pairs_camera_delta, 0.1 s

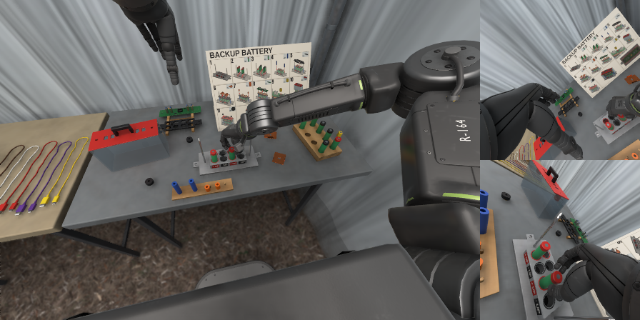R -28 -38 568, 0 60 80, -75 -53 40, 27, tips 12 19 104, 20 59 105, 6 60 105, -8 33 53, -18 33 47. L -121 -176 311, 0 61 79, 19 78 -60, 81, tips 13 10 103, 18 -89 104, 3 -90 105, -11 -90 102, -24 -88 86. Base. Camera 507, 0 -61 -80

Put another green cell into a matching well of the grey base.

R: position x=+0 y=-2 z=-2 thumb thumb_x=+0 thumb_y=+0 thumb_z=+0 index index_x=+0 index_y=+0 index_z=+0 middle middle_x=+0 middle_y=+0 middle_z=+0 ring ring_x=+0 ring_y=+0 ring_z=+0 little little_x=+0 little_y=+0 little_z=+1 | L: position x=+0 y=+0 z=+0 rotation rx=-0.1 ry=+0.0 rz=+0.0 | base forward=+0 left=+0 turn_left=+0.0
